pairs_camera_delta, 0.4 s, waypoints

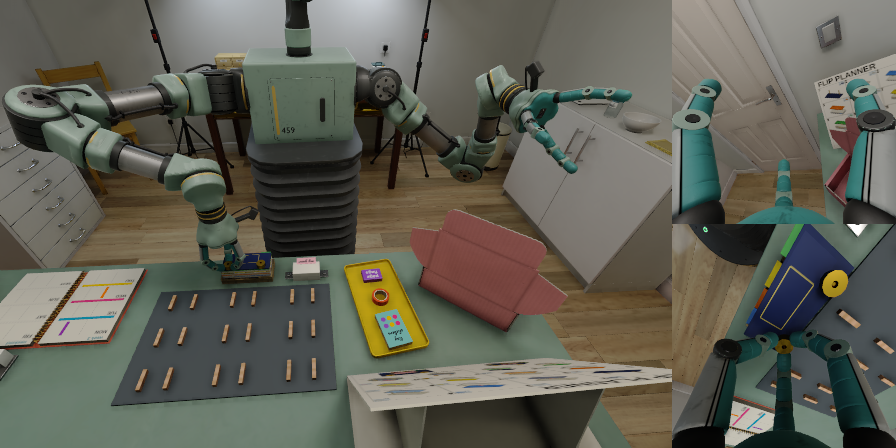R -269 97 766, -1 77 64, 13 64 -76, 16, tips 0 -16 146, 14 8 147, -14 8 146. L 439 -161 561, 29 67 -69, -95 12 -28, 142, tips 0 82 147, 71 -41 147, -71 -41 147. Base. Camera 627, 1 -77 -64

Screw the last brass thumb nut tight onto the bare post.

R: position x=+0 y=-1 z=+0 rotation rx=-0.6 ry=+41.6 rz=+34.4 grip=-14 thumb thumb_x=+0 thumb_y=+10 thumb_z=-4 index index_x=-14 index_y=-7 index_z=-7 middle middle_x=+12 middle_y=-8 middle_z=-7 | L: position x=-1 y=-1 z=+0 rotation rx=+0.0 ry=+0.0 rz=-0.1 | base forward=+0 left=+0 turn_left=+0.0
